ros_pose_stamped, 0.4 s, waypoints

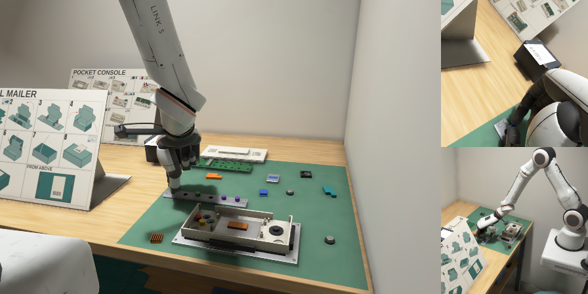R 602 -25 826, 3 1 -100, 90 43 3, 0, tips 24 53 154, 26 80 157, 9 62 100, -14 58 89, -31 56 80. Base. Camera -42 -303 1199, 91 21 -36, 21 -98 -4
pose: {position: {x: 0.6018, y: -0.0252, z: 0.8263}, orientation: {x: 0.534, y: 0.845, z: 0.011, w: 0.010}}
gripper: {position: 0.0000}
thumb: {thumb_x: 0.0242, thumb_y: 0.0527, thumb_z: 0.1545}
index: {index_x: 0.0258, index_y: 0.0804, index_z: 0.1566}
middle: {middle_x: 0.0093, middle_y: 0.0615, middle_z: 0.0999}
ring: {ring_x: -0.0141, ring_y: 0.0577, ring_z: 0.0888}
little: {little_x: -0.0306, little_y: 0.0561, little_z: 0.0802}
base: {forward: 0.0000, left: 0.0000, turn_left: 0.000}

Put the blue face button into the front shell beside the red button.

pose: {position: {x: 0.5616, y: -0.0750, z: 0.8563}, orientation: {x: 0.569, y: 0.822, z: 0.002, w: -0.007}}
thumb: {thumb_x: 0.0242, thumb_y: 0.0528, thumb_z: 0.1536}
index: {index_x: 0.0256, index_y: 0.0802, index_z: 0.1559}
middle: {middle_x: 0.0093, middle_y: 0.0615, middle_z: 0.0997}
ring: {ring_x: -0.0143, ring_y: 0.0580, ring_z: 0.0891}
little: {little_x: -0.0301, little_y: 0.0561, little_z: 0.0800}
